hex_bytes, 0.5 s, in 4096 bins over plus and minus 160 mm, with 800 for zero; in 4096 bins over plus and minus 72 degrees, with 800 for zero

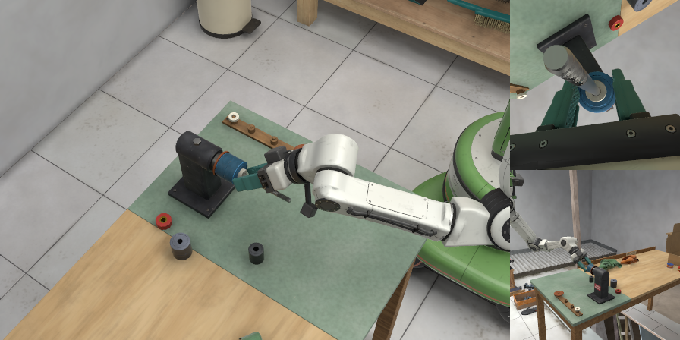R -60 1108 796, -77 60 24, -53 -38 -76, 43. Base. Camera 1256, -3 80 59, 100 4 0

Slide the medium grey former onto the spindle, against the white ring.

76492353C7D18BFAA1562800800800
